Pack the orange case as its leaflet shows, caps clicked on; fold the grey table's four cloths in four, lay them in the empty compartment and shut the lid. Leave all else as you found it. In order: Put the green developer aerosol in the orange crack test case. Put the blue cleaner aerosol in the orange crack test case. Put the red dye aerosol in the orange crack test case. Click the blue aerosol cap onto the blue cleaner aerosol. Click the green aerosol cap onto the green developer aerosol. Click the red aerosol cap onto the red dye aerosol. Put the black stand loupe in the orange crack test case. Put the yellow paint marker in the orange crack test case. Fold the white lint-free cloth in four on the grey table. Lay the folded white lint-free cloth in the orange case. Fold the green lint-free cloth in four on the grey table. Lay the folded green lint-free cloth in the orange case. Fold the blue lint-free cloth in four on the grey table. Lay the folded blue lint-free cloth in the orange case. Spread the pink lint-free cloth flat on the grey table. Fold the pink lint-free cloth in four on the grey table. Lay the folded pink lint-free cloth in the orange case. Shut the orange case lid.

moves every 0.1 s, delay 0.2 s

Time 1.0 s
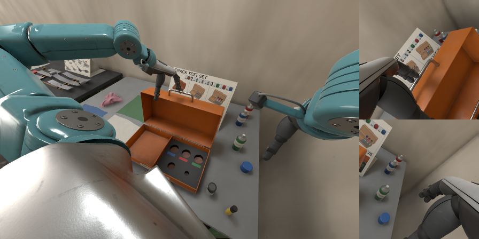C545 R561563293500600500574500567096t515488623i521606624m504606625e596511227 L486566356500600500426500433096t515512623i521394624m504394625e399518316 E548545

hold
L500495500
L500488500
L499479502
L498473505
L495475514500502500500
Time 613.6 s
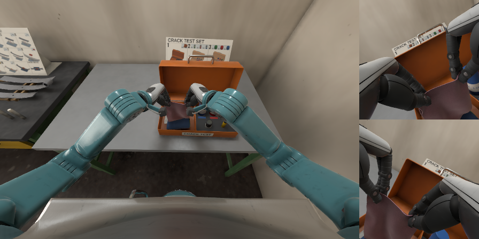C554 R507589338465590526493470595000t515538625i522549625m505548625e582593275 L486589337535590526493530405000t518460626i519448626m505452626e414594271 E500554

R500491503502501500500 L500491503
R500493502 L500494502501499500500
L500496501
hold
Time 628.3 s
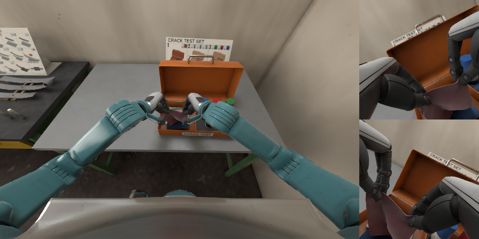C554 R505598334465591524494472596000t515538625i522549625m505548625e585593272 L484597333535591524495527404000t518460626i519448626m505452626e409594267 E500554

R505498500 L505503502
R505498500 L505504501
R505498500 L505504501
R505499500 L505503502
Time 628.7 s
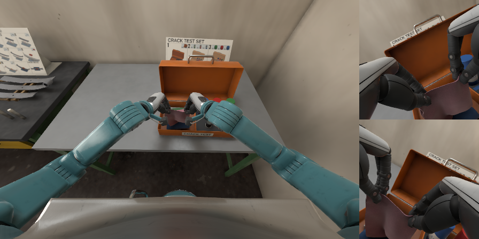C554 R507598334465591524494472596000t515538625i522549625m505548625e586593272 L486598334535591524495528404000t518460626i519448626m505452626e410595267 E500554

R504499501 L504502502
R503499501 L503502501
R502499500
hold
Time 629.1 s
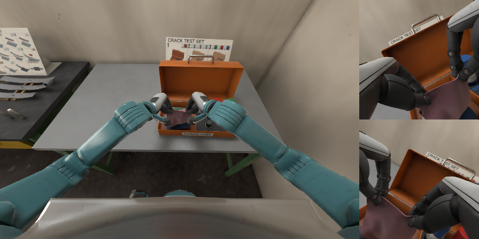C554 R509597334465591524494472596000t515538625i522549625m505548625e588592271 L488599335535591524495528404000t518460626i519448626m505452626e412596267 E500554

hold
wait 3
R501501500499498500500 L500501499499499500500
R501503501499497500500 L501502498499498500500
R502505502498495500500 L502504497498496500500
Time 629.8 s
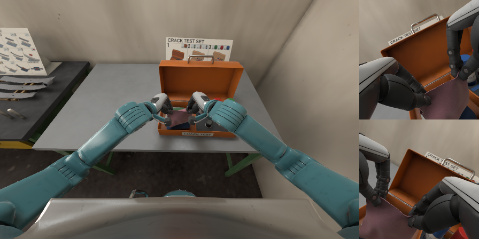C554 R509597334465591524494473596000t515538625i522549625m505548625e588592271 L488600335535591524495528404000t518460626i519448626m505452626e412596267 E500554

R503507502497494500500 L503505497498495500500
R503507503497493500500 L503506497497493499500
R502507505497493500500 L502507498497493500500
R501507509496495499500 L502508503496494500500
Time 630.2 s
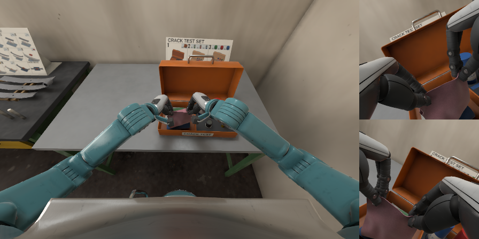C554 R510599334464591519488475596000t515538625i522549625m505548625e591591271 L489601334534591524500525403000t518460626i519448626m505452626e415597267 E500554

R500507512495497499500 L500508508494496499500
R498507513495498500500 L499507512494497499500e503496509
R498506514495499500500 L498507513494498499500
R499506514495498499500 L498506513495498499500
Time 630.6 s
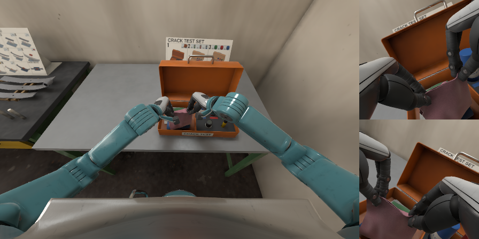C554 R510602337464593511481481596000t515538625i522549625m505548625e592589274 L489604335533592521509519402000t518460626i519448626m505452626e419599267 E500554

R499506514495498499500 L498506513495499499500
R498507513495499499500 L498507512495499500500
R498507512495499499500 L498508512495499499500
R498508512495499499500 L498508511495499499500
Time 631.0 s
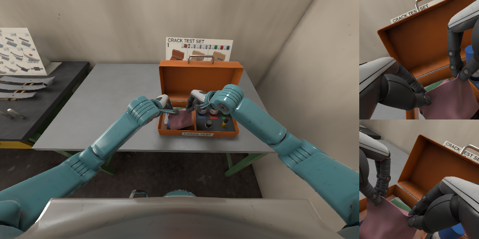C554 R509605343464593503478489597000t515538625i522549625m505548625e589586278 L489607340533593514511511401000t518460626i519448626m505452626e420597271 E500554

R498509512495499499500 L498508511495499499500
R498510511495499499500 L498509511495499499500
R498509511495499499500 L498509511495499499500
R498509511495500499500 L498509510495499499500
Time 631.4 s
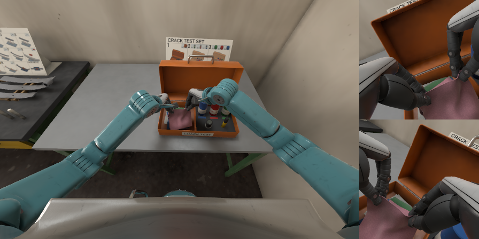C554 R509609348466594495476497597000t515538625i522549625m505548625e586585282 L488611344534594507513503401000t518460626i519447626m505452626e422596273 E500554

R498509511495500499500 L497509510495499499500
R498511510495500499500 L497510510495500499500
R498511510495500499500e492494509 L498511510495500499500
R498511510495500499500 L498511509495500499500
